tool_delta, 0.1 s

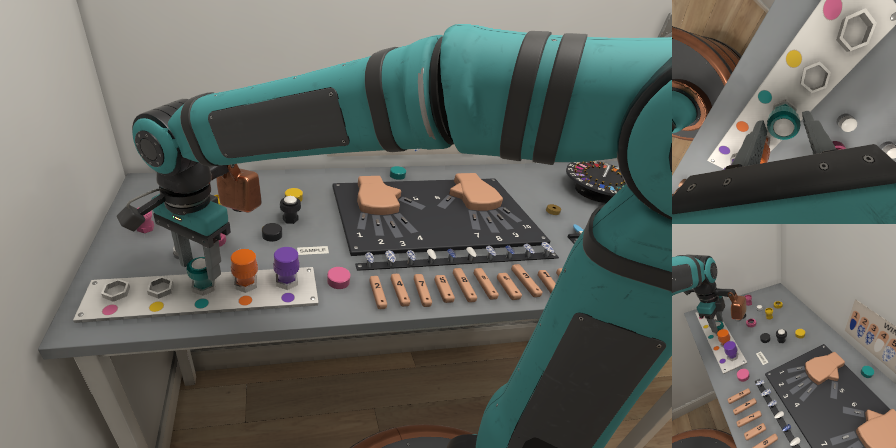R -199 469 518, 0 100 -1, -87 1 50, 51. Camera 527, 3 59 81, 100 -5 0

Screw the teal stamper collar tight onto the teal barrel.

R500500499499500424500
